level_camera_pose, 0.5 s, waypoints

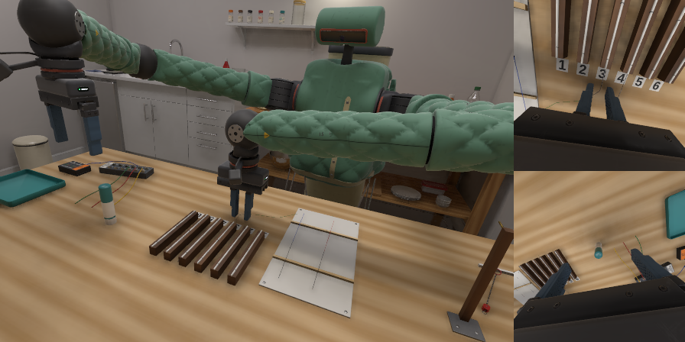R -341 180 512, 0 100 0, -86 0 51, 110. L -14 358 571, 0 100 -1, -93 0 38, 23. Camera 382, 3 39 92, 100 -7 0
R415545378500600500414500551110 L496590393500600499407500538023

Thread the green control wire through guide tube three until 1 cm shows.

L496590393500600500407500538007
